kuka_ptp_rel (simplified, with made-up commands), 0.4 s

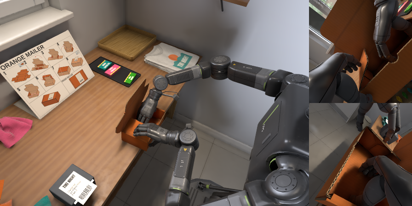R joints 73 23 -92 64 112 -51 -68, 534 -43 17, 9 1 -100, -5 100 1, 63, tips 14 8 124, 21 86 125, 4 86 125, -12 86 122, -26 85 110. L joints 43 29 -75 116 -19 -87 67, 479 86 78, 50 19 -84, -86 10 -49, 73, tips 15 -3 124, 21 -93 125, 4 -90 125, -12 -90 121, -28 -92 108. Torso joints 345. Base. Camera 271 552 856, 25 -64 -73, -88 -47 10

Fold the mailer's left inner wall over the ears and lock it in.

R: PTP_REL {A1 -0.07, A2 -0.03, A3 0.00, A4 -0.06, A5 -0.01, A6 0.03, A7 -0.04}
R: GRIP(61.3)
R: SET_thumb({thumb_x 1.0, thumb_y 0.0, thumb_z 0.8})
R: SET_index({index_x -0.7, index_y -1.3, index_z -0.4})
R: SET_little({little_x -0.5, little_y -0.4, little_z -0.4})
L: PTP_REL {A1 1.85, A2 -6.48, A3 -5.19, A4 -6.71, A5 -4.95, A6 -9.09, A7 -6.32}
L: GRIP(69.6)
L: SET_index({index_x 0.6, index_y 2.9, index_z 0.6})
